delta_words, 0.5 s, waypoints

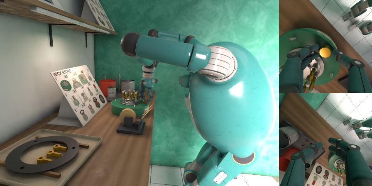R 95 130 1350, 1 100 0, 64 0 -77, 15, tips 0 -16 145, 12 16 146, -12 15 147. L 45 305 1049, -5 99 10, 57 11 -82, 32, tips 0 25 145, 12 -24 147, -12 -24 147. Base. Camera 386, 1 24 97, 100 -4 0

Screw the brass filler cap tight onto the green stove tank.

R right 0t500499500i500500500m500500500 L right 1 up 1 away 1 ccw 59 open 1t500501500i500500500m500500500
